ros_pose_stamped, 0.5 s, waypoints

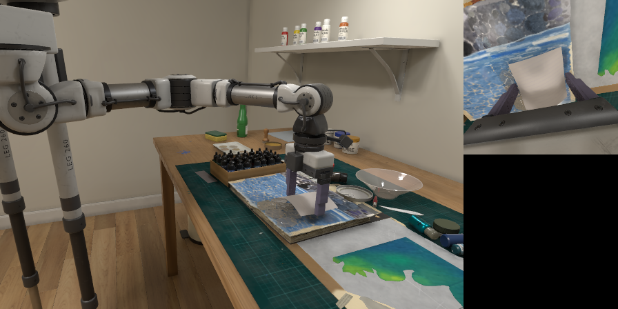R 747 272 55, 1 0 -100, 74 -67 1, 95. Camera 846 -359 350, -39 87 -29, 91 41 1
pose: {position: {x: 0.7467, y: 0.2725, z: 0.0548}, orientation: {x: 0.914, y: 0.406, z: 0.003, w: 0.003}}
gripper: {position: 0.0950}

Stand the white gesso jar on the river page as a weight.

pose: {position: {x: 0.7482, y: 0.2732, z: 0.0412}, orientation: {x: 0.912, y: 0.410, z: 0.003, w: 0.004}}
gripper: {position: 0.1030}
